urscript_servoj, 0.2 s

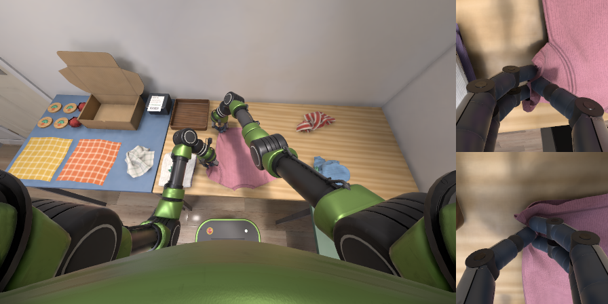R joints -19 42 36 41 -69 97, 660 44 29, 0 0 -100, 0 -100 0, 0, tips 0 -4 145, 12 6 146, -12 6 146. L joints -8 -1 105 43 -104 93, 432 93 54, 0 -4 -100, -27 -96 3, 0, tips 0 6 144, 12 -3 146, -12 -2 146. Torso joints 667. Base. Head 0 63. Camera 97 1 852, 45 0 -89, 0 -100 0
servoj([-0.3239, 0.7402, 0.6332, 0.7085, -1.2119, 1.6871]) # right
rq_move(255) # right
set_thumb([0.000, -0.004, 0.145]) # right
set_index([0.012, 0.006, 0.146]) # right
set_middle([-0.012, 0.006, 0.146]) # right
servoj([-0.1415, -0.0217, 1.8277, 0.7541, -1.8216, 1.6261]) # left
rq_move(255) # left
set_thumb([0.000, 0.006, 0.144]) # left
set_index([0.012, -0.003, 0.146]) # left
set_middle([-0.012, -0.002, 0.146]) # left
set_torso([0.667])
set_base([0.000, 0.000, 0.0000])
set_head([0.0005, 1.0989])

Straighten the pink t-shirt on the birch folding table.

servoj([-0.3145, 0.7161, 0.7051, 0.6978, -1.2549, 1.7133]) # right
set_thumb([0.000, 0.026, 0.125]) # right
set_index([0.012, -0.019, 0.133]) # right
set_middle([-0.012, -0.016, 0.134]) # right
servoj([-0.1599, -0.0214, 1.8775, 0.8017, -1.7942, 1.7332]) # left
set_thumb([0.000, -0.020, 0.127]) # left
set_index([0.012, 0.018, 0.134]) # left
set_middle([-0.012, 0.021, 0.132]) # left
set_base([0.000, 0.000, -0.0001])
